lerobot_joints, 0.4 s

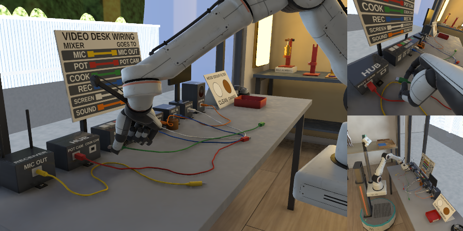R joints -50 36 89 -71 73 129, 615 400 51, 36 18 -91, 46 -89 0, 2, tips 25 50 154, 26 81 156, 9 64 89, -14 61 79, -31 60 72. Torso joints 394. Base. Camera -66 921 372, 65 -72 -25, -74 -67 0
{"j1.pos": -50.3, "j2.pos": 36.2, "j3.pos": 89.1, "j4.pos": -71.2, "j5.pos": 72.6, "j6.pos": 129.2, "grip.pos": 1, "thumb_x.pos": 24.9, "thumb_y.pos": 49.7, "thumb_z.pos": 153.9, "index_x.pos": 25.9, "index_y.pos": 81.3, "index_z.pos": 156.4, "middle_x.pos": 9.4, "middle_y.pos": 63.9, "middle_z.pos": 88.7, "ring_x.pos": -14.2, "ring_y.pos": 60.9, "ring_z.pos": 79.2, "little_x.pos": -31.2, "little_y.pos": 59.7, "little_z.pos": 71.9, "t1.pos": 394.3, "forward.pos": 0.0, "left.pos": 0.0, "turn_left.pos": 0.0}

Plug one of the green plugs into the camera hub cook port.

{"j1.pos": -49.5, "j2.pos": 39.6, "j3.pos": 85.0, "j4.pos": -71.1, "j5.pos": 72.2, "j6.pos": 128.7, "grip.pos": 0, "thumb_x.pos": 26.9, "thumb_y.pos": 67.7, "thumb_z.pos": 144.9, "index_x.pos": 29.1, "index_y.pos": 63.3, "index_z.pos": 145.4, "middle_x.pos": 9.4, "middle_y.pos": 63.7, "middle_z.pos": 89.3, "ring_x.pos": -14.5, "ring_y.pos": 61.4, "ring_z.pos": 79.0, "little_x.pos": -30.3, "little_y.pos": 59.3, "little_z.pos": 72.5, "t1.pos": 394.3, "forward.pos": 0.1, "left.pos": 0.0, "turn_left.pos": 0.0}
